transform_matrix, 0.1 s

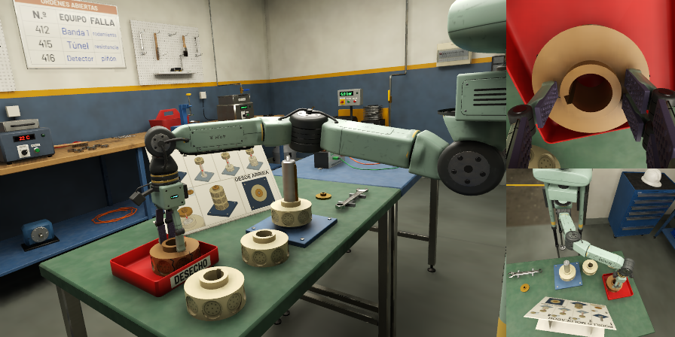R 727 429 869, 0 0 -100, 100 -5 0, 66. Base. Camera -29 759 1213, 77 -60 -22, -63 -77 -8
matrix: 0.050 0.999 0.000 0.727 0.999 -0.050 0.000 0.429 0.000 0.000 -1.000 0.869; gripper: 0.066
base: 0.000 0.000 0.000

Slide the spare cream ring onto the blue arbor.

matrix: 0.050 0.999 0.001 0.727 0.999 -0.050 0.000 0.429 0.000 0.000 -1.000 0.869; gripper: 0.068
